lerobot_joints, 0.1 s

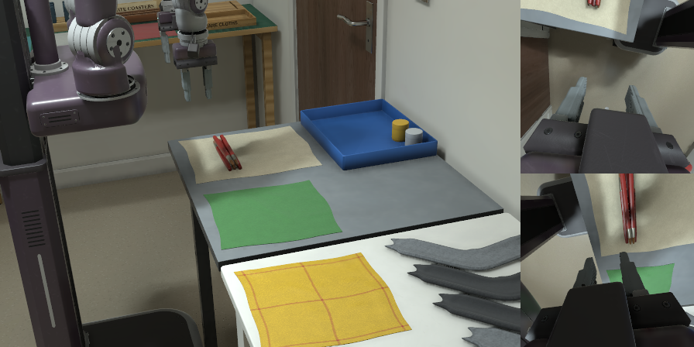R joints -35 3 32 124 1 21 -56, 270 -41 192, -1 0 -100, 100 0 -1, 39. L joints 22 -4 35 127 19 26 -129, 277 243 204, 0 -15 -99, -100 0 0, 62. Torso joints 763. Base. Camera 11 -1672 766, 21 88 -43, 96 -26 -5
{"right_j1.pos": -34.9, "right_j2.pos": 2.6, "right_j3.pos": 32.4, "right_j4.pos": 123.9, "right_j5.pos": 0.8, "right_j6.pos": 21.3, "right_j7.pos": -55.9, "right_grip.pos": 41, "left_j1.pos": 22.1, "left_j2.pos": -4.2, "left_j3.pos": 35.4, "left_j4.pos": 126.9, "left_j5.pos": 18.7, "left_j6.pos": 26.5, "left_j7.pos": -129.1, "left_grip.pos": 66, "t1.pos": 763.3, "forward.pos": 0.0, "left.pos": 0.0, "turn_left.pos": 0.0}

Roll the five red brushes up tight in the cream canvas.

{"right_j1.pos": -34.5, "right_j2.pos": 4.4, "right_j3.pos": 34.9, "right_j4.pos": 123.9, "right_j5.pos": 0.4, "right_j6.pos": 16.5, "right_j7.pos": -55.9, "right_grip.pos": 37, "left_j1.pos": 11.8, "left_j2.pos": -2.6, "left_j3.pos": 37.4, "left_j4.pos": 130.1, "left_j5.pos": 24.4, "left_j6.pos": 17.6, "left_j7.pos": -125.2, "left_grip.pos": 58, "t1.pos": 761.5, "forward.pos": 0.0, "left.pos": 0.0, "turn_left.pos": 0.0}
